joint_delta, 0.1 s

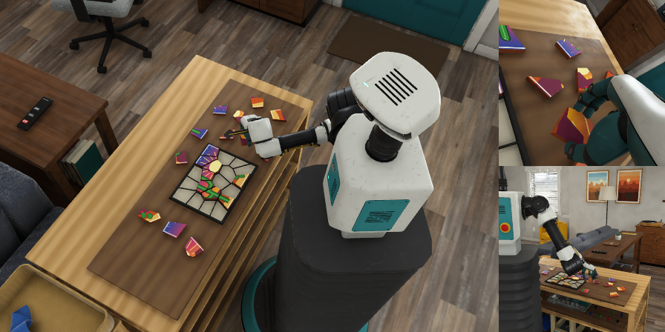R joints -27 30 109 -14 -82 95, 248 -467 82, 0 -5 -100, 19 -98 5, 40, tips 14 16 124, 24 71 126, 6 70 125, -10 43 56, -22 42 51. Torso joints 449. Base. Camera 299 522 1428, -3 -54 -84, -100 4 2

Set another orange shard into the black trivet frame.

R527457492463593354486t501513498i499493498m500495498r500500500l501499501 B500500500
